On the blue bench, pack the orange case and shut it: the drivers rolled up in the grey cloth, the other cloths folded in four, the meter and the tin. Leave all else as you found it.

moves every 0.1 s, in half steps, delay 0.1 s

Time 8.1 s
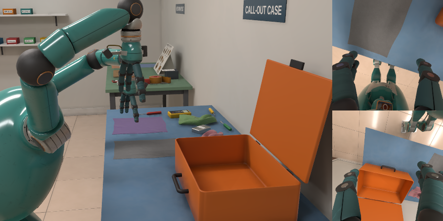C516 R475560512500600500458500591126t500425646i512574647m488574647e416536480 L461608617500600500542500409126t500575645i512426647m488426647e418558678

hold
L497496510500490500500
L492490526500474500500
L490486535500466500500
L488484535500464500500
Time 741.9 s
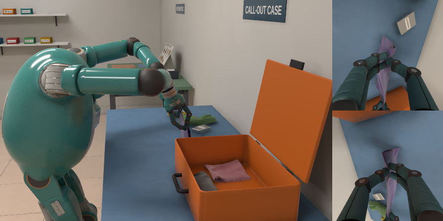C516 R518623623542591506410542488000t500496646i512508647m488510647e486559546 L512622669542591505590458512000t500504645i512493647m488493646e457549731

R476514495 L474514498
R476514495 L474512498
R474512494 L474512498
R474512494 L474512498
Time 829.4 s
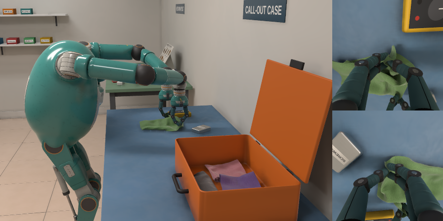C516 R516644704500600500401500486000t500493646i512506646m488505647e476570642 L500644738499600500599501512000t500508645i512495646m488495647e460564797

R485482487 L499480516502510500500
R485480487 L501480514500510500500
R485482487 L501482512500510500500
R490490491 L500490508
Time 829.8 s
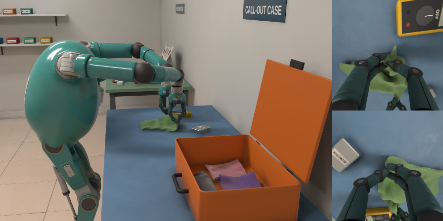C516 R512639701500600500401500486000t500493646i512506646m488505647e475567637 L501639741500600500600500504000t500508645i512495646m488495647e459561800

L500498502500502502500
hold
L500502500
hold
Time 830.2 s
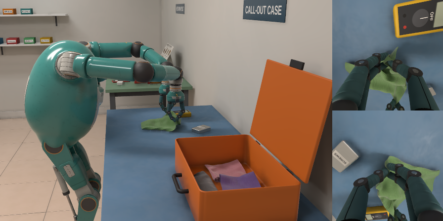C516 R511638700500600500401500487000t500493646i512506646m488505647e475566635 L501638742499600500600501502000t500508645i512495646m488495647e459560801

hold
hold
L500502500
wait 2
R498498500 L498498502
R490480499 L492480508500498500500
R480460499 L485460511500494498500
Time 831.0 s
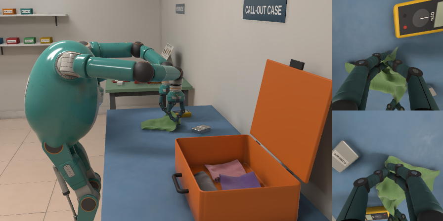C516 R511638700499600500401499486000t500493646i512506646m488505647e475566636 L500638742499600500600501502000t500508645i512495646m488495647e459560801

R476452499 L483452515500492498500
R474454498 L481452515500492500500
R476454499 L481454515500492500500
R476452501 L483452513500492500500
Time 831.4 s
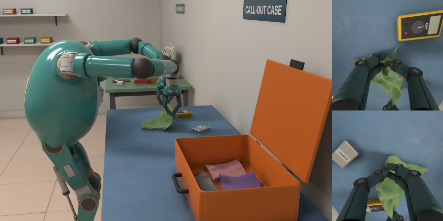C516 R506628700500600500401500487000t500493646i512506646m488505647e474561632 L497628745500600500600500507000t500508645i512495646m488495647e456554806

R476452499 L483452515500494500500
R474454498498502500500 L481452515500494500500
R472452498 L477450511
R470450498500500500500 L474450506500498502500
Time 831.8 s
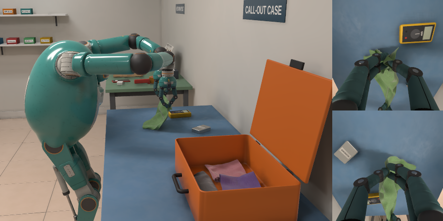C516 R501618699500600500401500487000t500493646i512506646m488505647e473555630 L493617748501600500599499512000t500508645i512495646m488495647e453548811

R470450496 L472450506
R470450496 L470450506
R468450498 L472450506
R468448498 L472450506e483466511
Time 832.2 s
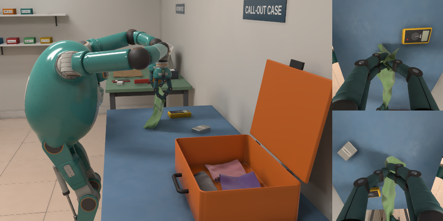C516 R494607699500600500401500487000t500493646i512506646m488505647e472550627 L487606750501600500599499513000t500508645i512495646m488495647e450542815

R470450496 L472450504
R472454496 L472454504
R482472499 L482472503
L496490502
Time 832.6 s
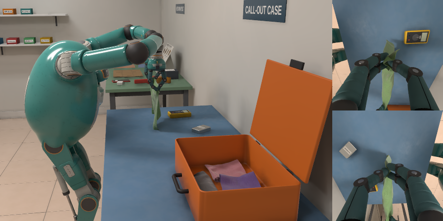C516 R488595698500600500401500487000t500493646i512506646m488505647e470544625 L480595751500600500599500513000t500508645i512495646m488495647e446535818

hold
hold
hold
hold
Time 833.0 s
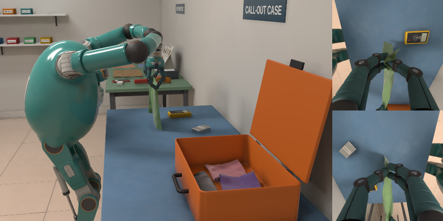C516 R487595698500600500401500487000t500493646i512506646m488505647e470543625 L480594751500600500599500513000t500508645i512495646m488495647e445535818

hold
R500500500
hold
hold
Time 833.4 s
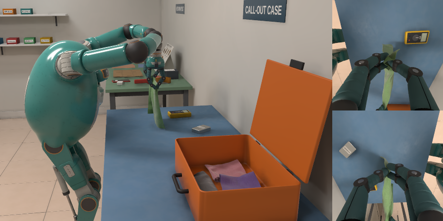C516 R487594698500600500401500487000t500493646i512506646m488505647e470543625 L480594751500600500599500513000t500508645i512495646m488495647e445535818

hold
hold
R480488495 L480488499
R462476492 L460476498
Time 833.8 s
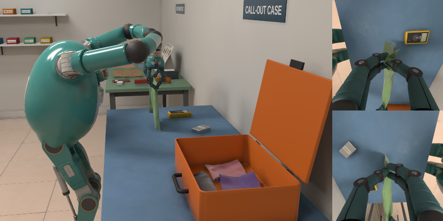C516 R487594698500600500401500487000t500493646i512506646m488505647e470543625 L480594751500600500599500513000t500508645i512495646m488495647e445535818

R454470491 L452470497
R452472491e487476485 L454472497
R454474491e487476485 L456472497
R460474492 L458474499
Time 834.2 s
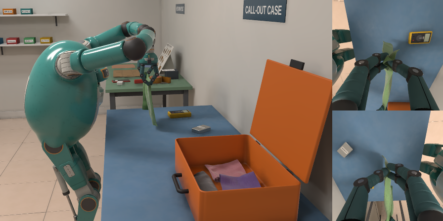C516 R477589696500600500401500487000t500493646i512506646m488505647e467539622 L470588751501600500599499513000t500508645i512495646m488495647e442531820

R476484493 L474484500
R492494496
hold
hold
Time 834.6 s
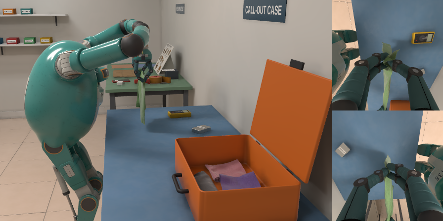C516 R472585695500600500401500487000t500493646i512506646m488505647e466536621 L464585750500600500599500513000t500508645i512495646m488495647e440529821

B500499500
R500500500500498500500 B500497500
B500493500
R502502496500500500500 B500489500
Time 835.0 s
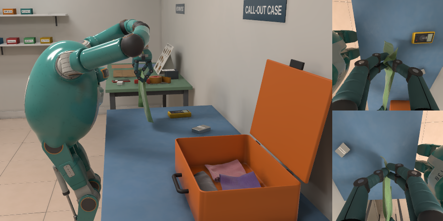C516 R472585695500600500401500487000t500493646i512506646m488505647e466536620 L465585750500600500599500513000t500508645i512495646m488495647e440529821

B500485501
R502502496 B500482501
L500500500 B500479501
B500476500
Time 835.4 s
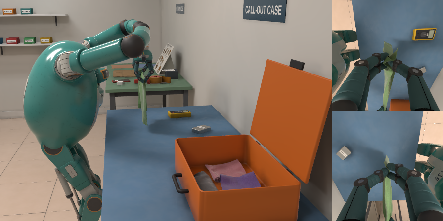C516 R473585689500600500401500486000t500493646i512506646m488505647e467536614 L465585744500600500599500513000t500508645i512495646m488495647e441529815

B500474500
B499471501
B499469501
B500467501
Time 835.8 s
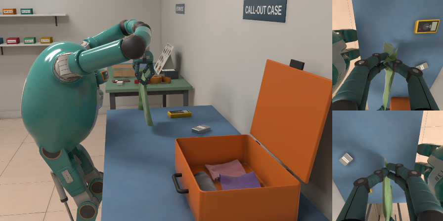C516 R474585678500600500401500486000t500493646i512506646m488505647e468536603 L467585733500600500599500513000t500508645i512495646m488495647e442529803

B500465501
B500463501
B500462501
B500462501
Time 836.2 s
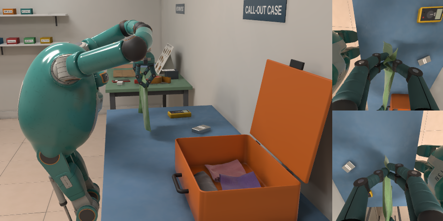C516 R476585663500600500401500486000t500493646i512506646m488505647e470536588 L468585718500600500599500514000t500508645i512495646m488495647e443529788

B500462501
B500462501
B500463501
B499463501
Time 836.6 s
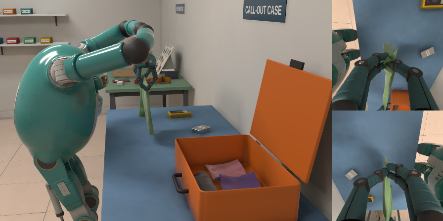C516 R478585646500600500401500486000t500493646i512506646m488505647e473536571 L470585701500600500599500514000t500508645i512495646m488495647e445529772

B499464501
B500466501
B500468501
B500470501
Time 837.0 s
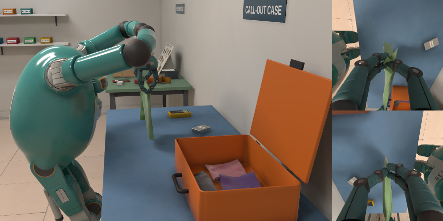C516 R480585630500600500401500485000t500493646i512506646m488505647e475536556 L472585685500600500599500514000t500508645i512495646m488495647e447529756

B500473501
B500475501
B500478501
B500481500
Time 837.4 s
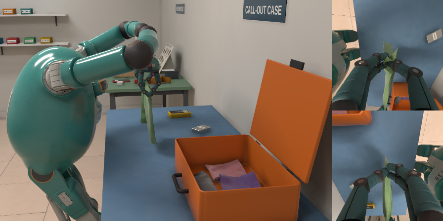C516 R482585618500600500401500485000t500493646i512506646m488505647e477536544 L474585674500600500599500515000t500508645i512495646m488495647e448529744

B500485500
B500488500
B500492500
B500495500
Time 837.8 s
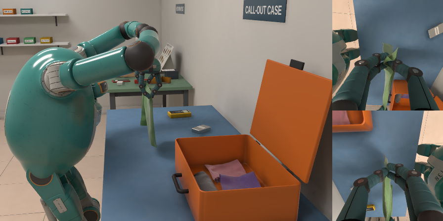C516 R483585611500600500401500485000t500493646i512506646m488505647e478536537 L475585667500600500599500515000t500508645i512495646m488495647e449529737

hold
hold
hold
R500500500 L500500500
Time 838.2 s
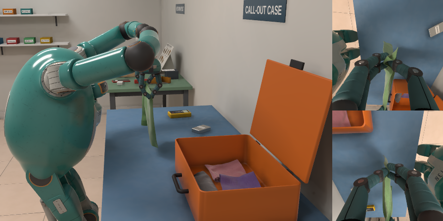C516 R483585610500600500401500485000t500493646i512506646m488505647e478536536 L475585665500600500599500515000t500508645i512495646m488495647e449529736

hold
hold
hold
hold
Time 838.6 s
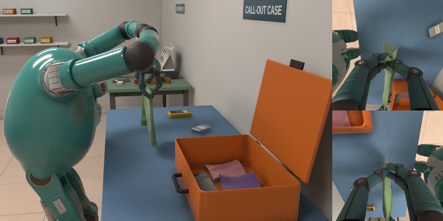C516 R483585610500600500401500485000t500493646i512506646m488505647e478536536 L475585665500600500599500515000t500508645i512495646m488495647e449529736

hold
R484504497500500508500 L484504499500500508500
R468510496497502516500 L468508496497502516500
R462512496497502518500 L464510494497502518500
R460510496497502518500 L464512494497500518500
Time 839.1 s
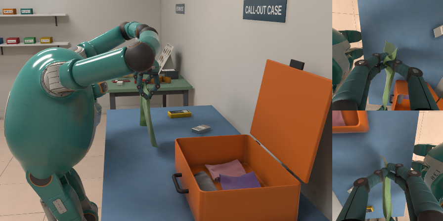C516 R479586610494600499401494486000t500493646i512506646m488505647e478537536 L471585665494600499599506514000t500508645i512495646m488495647e450529736

R460510496497502518500 L462512494497500518500
R464512496497502518500 L464512494497502518500
R476518499499500514500 L476516497499502514500
R488524499499500510500 L488524499499500510500
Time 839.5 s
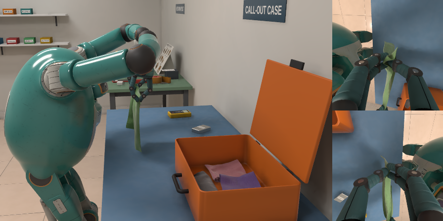C516 R471588609481598497403481487000t500493646i512506646m488505647e479539536 L463588663481598497597519513000t500508645i512495646m488495647e451532736

R492528500500500508500 L492528500498500508500
R496526500500500506500 L496528500498500506500
R510524501500500504500 L510522501500500504500
R524520503 L524520503
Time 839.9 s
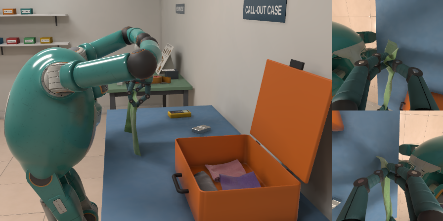C516 R468594609475597497404475487000t500493646i512506646m488505647e480543536 L461593663475597496596525513000t500508645i512495646m488495647e452535736

R530518504 L532518504
R532518504 L532518504
R534520504 L534520504
R536520504 L536522506
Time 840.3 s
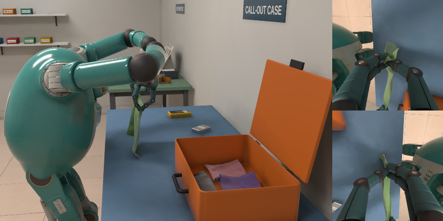C516 R474598610474597497404474487000t500493646i512506646m488505647e481546537 L467598664474596497596526513000t500508645i512495646m488495647e454539735

R538522504 L538522506
R538522504 L538522506
R538522504 L536522504
R538524504 L538524504
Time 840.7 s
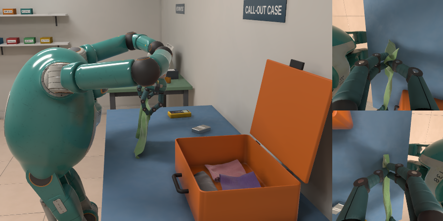C516 R483603611474597497404474487000t500493646i512506646m488505647e483549539 L475603665474596496596526513000t500508645i512495646m488495647e456542734

R540528504500500498500 L540528506500500498500
R544532507500500496500 L544532507500500496500e509512490
R544534507500500494500 L544536507500500494500
R544534505500500494500 L544536507500500494500
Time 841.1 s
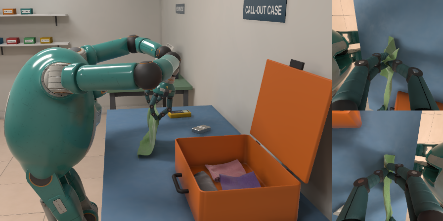C516 R491609612475597497404475487000t500493646i512506646m488505647e484553542 L484609666475597497596525512000t500508645i512495646m488495647e459546731

R544536505500500494500 L544536507500498494500
R544536507 L544534507
R540534506500500494500 L540532506502500494500
R536530504500500494500 L536532504
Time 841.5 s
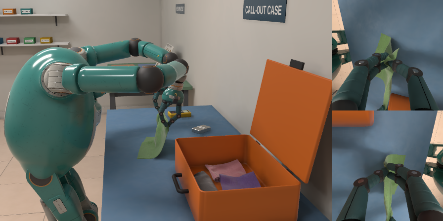C516 R501617613478598497403478487000t500493646i512506646m488505647e486557545 L493616668478598497597522513000t500508645i512495646m488495647e461550729

R532528504502500494500 L532530504500500494500
R532532504 L532532504500500494500
R534532504500500494500 L534530506500500494500
R534530504 L534530506500500496500
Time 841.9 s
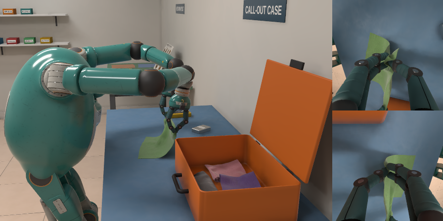C516 R509624614482598498403482487000t500493646i512506646m488505647e486561548 L501624669482598498598518513000t500508645i512495646m488495647e463554726

R534530504500500494500 L532530506500500496500
R534530504500500494500 L532532504500500494500
R532530502500500494500 L534532504500500494500
R532532504500500494500 L534532506502500494500
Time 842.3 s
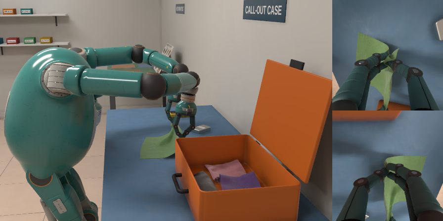C516 R516631615486599498402485487000t500493646i512506646m488505647e487564552 L509630670485599498598515513000t500508645i512495646m488495647e465558723

R534532504500500494500 L532530504502500492500
R534530504502500492500 L532530504500498492500
R534530504502500492500 L532532506500500494500
R532530504500500494500 L532532506500500494500
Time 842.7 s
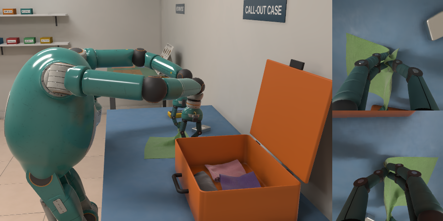C516 R524638616490599499401490486000t500493646i512506646m488505647e488567556 L516637670490599499599510513000t500508645i512495646m488495647e467562719

R528526504500500494500 L528524504500500492500
R524518501500500492500 L524518503500500492500
R520516501500500492500 L520516503502500494500
R520516501500500494500 L518516503502500494500
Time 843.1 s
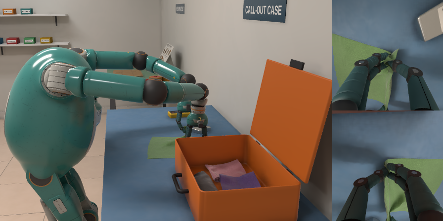C516 R530643617495600499401495486000t500493646i512506646m488505647e488570559 L522643671495600499599505513000t500508645i512495646m488495647e468565716

R520516503500500494500 L520518503500500494500
R518514503500500494500 L520516503500500494500
R512510501 L512510503
hold
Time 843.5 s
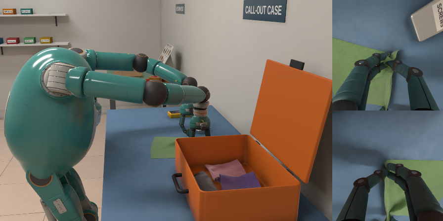C516 R534647618499600499401499486000t500493646i512506646m488505647e488572561 L527647672499600500599501513000t500508645i512495646m488495647e468568714

hold
hold
hold
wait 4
R500498500503502486500 L502498500503498486500
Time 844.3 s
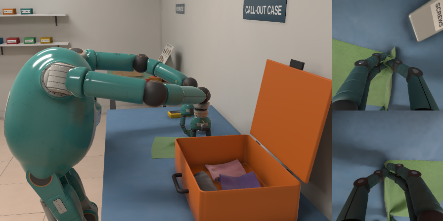C516 R535647618500600500401499486000t500493646i512506646m488505647e488572562 L527647672500600500599500513000t500508645i512495646m488495647e468568714

R500498498504502472500 L502496500504498472500
R498496498504500468500 L500494500504500468500
R498496498504500470500e494486462 L500496500504500470500
R500498498504500470500 L500496500504500470500
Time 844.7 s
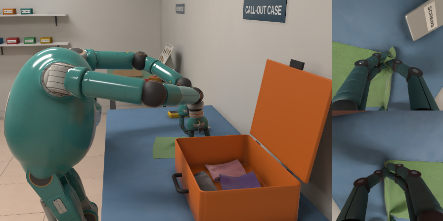C516 R535647618516599502402516487000t500493646i512506646m488505647e487571555 L528646672516599502598484513000t500508645i512495646m488495647e466565719

R502498498504500472500 L500498500504500472500
R500498498503500482500 L500498498501500482500e495488510
hold
hold
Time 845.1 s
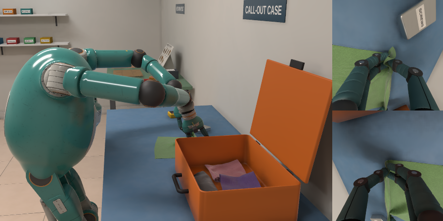C516 R536646618534594505407535488000t500493646i512506646m488505647e486570549 L528646672534594504593466513000t500508645i512495646m488495647e465563724

hold
R502500500m500483491 L502500502
R504500500t500513492i500492495m500491494 L504498502t500487492i500508495m500509494
R506500500t500494498i500508499m500508498 L506500500t500505499i500491500m500492499
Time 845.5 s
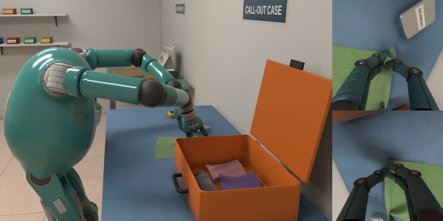C516 R536646618534594505407535488000t500493646i512506646m488505647e486570549 L528646672534594504593466513000t500508645i512495646m488495647e465562723

R508498500t500480500i500520500m500520500 L506500500t500519501i500479501m500479500
R508498500t500476501i500522501m500523501 L506498500t500523501i500477501m500477500
R508498502t500482501i500517501m500518501 L508496500t500518501m500482501
R508498502i500507500m500508500 L510498501t500508500i500492500m500492500
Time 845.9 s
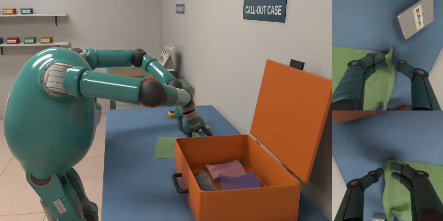C516 R537646618534594505407535488025t500478645i512521646m488520646e486570550 L530645672534594504593466513025t500522646i512480647m488479646e465562723

R508496502t500498500i500502500 L510498501t500502500m500498500
R508498502 L508498500
R508498500 L506496500
R506496500 L506496500
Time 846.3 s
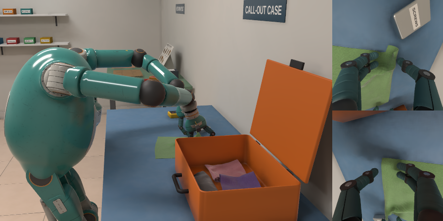C516 R539645618534594505407535488041t500470645i512528646m488528647e487569551 L532645672534594504593466513041t500530646i512472647m488472646e465563722

R504496500 L506496500
R504496502 L504496500
R504494502 L504494500
hold
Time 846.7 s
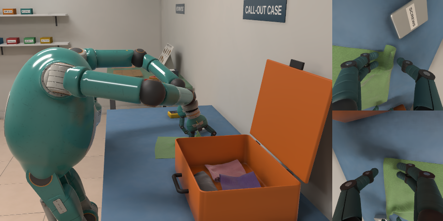C516 R540644618534594505407535488041t500470645i512528646m488528647e487569551 L533644672534594504593466513041t500530646i512472647m488472646e465562722

hold
hold
R502490498500500504500 L500490502500500504500
R502478498500500508500 L502478502500500508500
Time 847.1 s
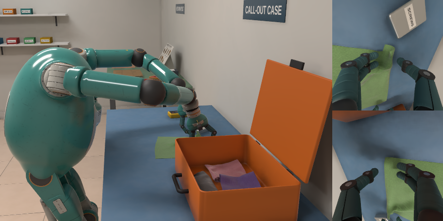C516 R541644618534594505407535488041t500470645i512528646m488528647e487569551 L533643673534594504593466513041t500530646i512472647m488472646e466562722

R504472500499500510500 L504474500500500508500
R504476500497500510500 L502476500499500510500
R502476500497500510500 L502476500499500510500
R498474500499500510500 L498474498499500510500
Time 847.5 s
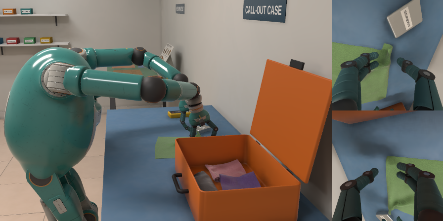C516 R541639618528596504405528488041t500470645i512528646m488528647e487566553 L533638673528596504595472513041t500530646i512472647m488472646e466560721

R474466500499500512500 L474468492499500512500
R450460499497500514500 L451460485499500514500
R438456498497500516500 L441456482499500516500
R436456498497500516500 L439458482497500518500
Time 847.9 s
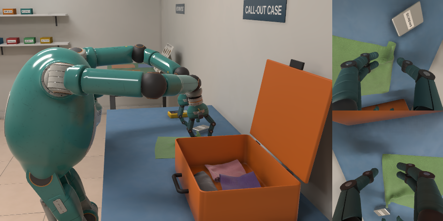C516 R536632618519598503403520487041t500470645i512528646m488528647e487562552 L528631671520598503597480513041t500530646i512472647m488472646e466556721

R436458500497500516500 L441458482497500516500
R436458500499500518500e497470490 L441458484499500516500
R438456500499500518500 L441458484499500518500
R442460499497500516500 L445460483497500516500
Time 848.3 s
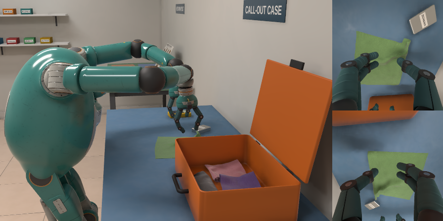C516 R521622618508600501401508487041t500470645i512528646m488528647e486556549 L514622667508600502599492513041t500530646i512472647m488472646e464550724

R464476500497500510500 L467476488497500510500
R488492499 L490492497500500504500
hold
hold
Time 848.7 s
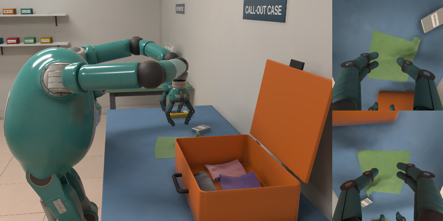C516 R513616617500600500401500487041t500470645i512528646m488528647e486553547 L506616665500600500599500513041t500530646i512472647m488472646e463547725

L500500500
hold
R504516504t500499500i500501500m500501500 L510516499500504500500i500499500m500499500
R513546509500502500500 L528544498500512500500
